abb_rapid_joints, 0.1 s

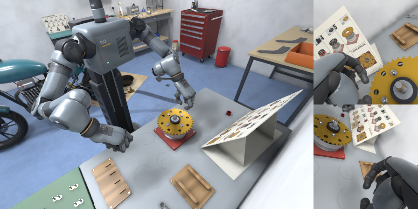R joints 6 50 9 116 70 -84 -19, 521 -351 191, 0 0 -100, 77 64 0, 7, tips 17 30 108, 25 63 109, 6 44 74, -13 40 67. L joints 42 27 -49 107 21 -87 57, 584 9 170, 0 0 -100, -99 12 0, 11, tips 17 -27 110, 26 -66 112, 6 -44 77, -13 -40 66. Torso joints 737. Base. Camera 851 -485 668, -51 56 -66, 77 63 -6
T_ROB_R: MoveAbsJ [6.0,49.5,9.0,115.8,69.5,-83.8,-19.3], vmax, fine, tool0;
T_ROB_R: g_MoveTo 6.8;
T_ROB_R: Set_thumb [17.3,30.0,107.8];
T_ROB_R: Set_index [25.4,62.6,108.7];
T_ROB_R: Set_middle [5.6,43.9,74.4];
T_ROB_R: Set_ring [-13.1,40.0,66.8];
T_ROB_L: MoveAbsJ [41.9,27.4,-48.8,107.3,20.6,-87.4,57.1], vmax, fine, tool0;
T_ROB_L: g_MoveTo 11.2;
T_ROB_L: Set_thumb [16.9,-27.2,109.6];
T_ROB_L: Set_index [25.6,-66.1,112.4];
T_ROB_L: Set_middle [5.6,-43.5,77.2];
T_ROB_L: Set_ring [-13.1,-40.4,66.4];
Set_torso [736.5];
Set_base [0.0,0.0,0.0];

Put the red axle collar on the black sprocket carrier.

T_ROB_R: Set_thumb [17.3,30.1,107.8];
T_ROB_R: Set_index [24.9,62.7,108.7];
T_ROB_R: Set_middle [5.6,44.0,74.2];
T_ROB_R: Set_ring [-13.1,40.0,66.9];
T_ROB_L: g_MoveTo 65.2;
T_ROB_L: Set_thumb [16.9,3.4,123.7];
T_ROB_L: Set_index [28.7,-100.4,125.1];
T_ROB_L: Set_middle [5.6,-83.6,121.8];
T_ROB_L: Set_ring [-13.2,-40.2,66.2];
